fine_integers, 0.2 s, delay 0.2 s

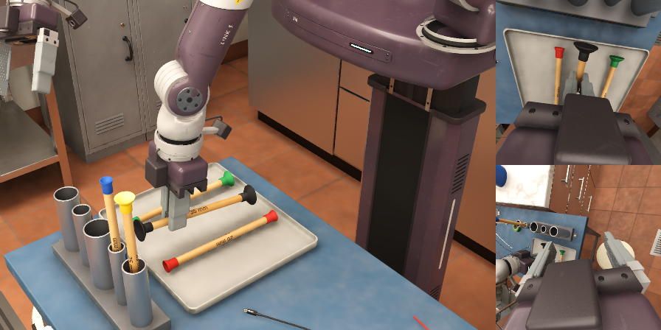R 642 -191 1094, 45 43 -78, 36 -89 -28, 94. L 525 46 921, 11 -4 -99, -5 -100 3, 10. Base. Camera 922 736 1554, -51 -65 -56, -78 62 -1
64225,-19134,109430,-26223,-3929,-7593,9400,52519,4610,92093,30990,-781,1774,1039,0,0,0

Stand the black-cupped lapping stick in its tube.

64168,-19131,109461,-26228,-3926,-7603,9400,55866,4767,100944,29746,-1289,6197,50,11,-12,2
